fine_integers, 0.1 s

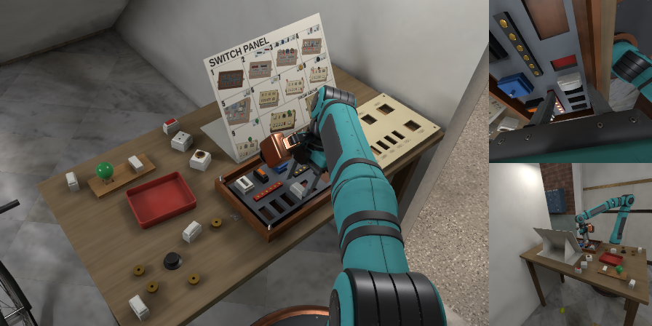R 308 -257 900, 9 32 -94, -96 26 0, 59. Base. Camera -13 387 1710, 42 -55 -72, -78 -62 2
30787,-25703,89958,-17351,22729,2962,5903,0,0,0

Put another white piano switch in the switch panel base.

33321,-20733,92202,-14898,24812,2062,6153,6,13,-1
